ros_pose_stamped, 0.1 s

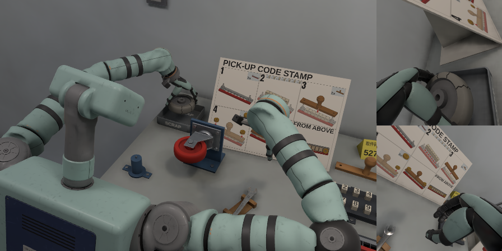R 451 -359 1043, 0 0 -100, 94 -34 0, 25, tips 13 21 105, 18 58 105, 3 58 105. L 726 36 921, -6 9 -99, -71 70 11, 81, tips 14 16 100, 17 -94 101, 3 -92 105. Base. Camera -325 -437 1682, 74 31 -60, 41 -91 3
right_pose: {position: {x: 0.4506, y: -0.3587, z: 1.0425}, orientation: {x: -0.819, y: -0.574, z: 0.000, w: 0.001}}
right_gripper: {position: 0.0247}
right_thumb: {thumb_x: 0.0125, thumb_y: 0.0208, thumb_z: 0.1047}
right_index: {index_x: 0.0179, index_y: 0.0583, index_z: 0.1053}
right_middle: {middle_x: 0.0032, middle_y: 0.0580, middle_z: 0.1053}
left_pose: {position: {x: 0.7255, y: 0.0356, z: 0.9208}, orientation: {x: 0.385, y: -0.921, z: -0.056, w: 0.010}}
left_gripper: {position: 0.0806}
left_thumb: {thumb_x: 0.0141, thumb_y: 0.0163, thumb_z: 0.1004}
left_index: {index_x: 0.0169, index_y: -0.0943, index_z: 0.1011}
left_middle: {middle_x: 0.0032, middle_y: -0.0918, middle_z: 0.1048}
base: {forward: 0.0000, left: 0.0000, turn_left: 0.000}

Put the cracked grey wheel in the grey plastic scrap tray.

right_pose: {position: {x: 0.4501, y: -0.3586, z: 1.0427}, orientation: {x: -0.819, y: -0.574, z: 0.000, w: 0.001}}
right_gripper: {position: 0.0250}
right_thumb: {thumb_x: 0.0126, thumb_y: 0.0208, thumb_z: 0.1047}
right_index: {index_x: 0.0179, index_y: 0.0589, index_z: 0.1052}
right_middle: {middle_x: 0.0032, middle_y: 0.0576, middle_z: 0.1047}
left_pose: {position: {x: 0.7254, y: 0.0355, z: 0.9184}, orientation: {x: 0.385, y: -0.921, z: -0.055, w: 0.007}}
left_thumb: {thumb_x: 0.0129, thumb_y: 0.0046, thumb_z: 0.1035}
left_index: {index_x: 0.0161, index_y: -0.0835, index_z: 0.1048}
left_middle: {middle_x: 0.0038, middle_y: -0.0806, middle_z: 0.1064}
base: {forward: 0.0003, left: 0.0000, turn_left: 0.000}
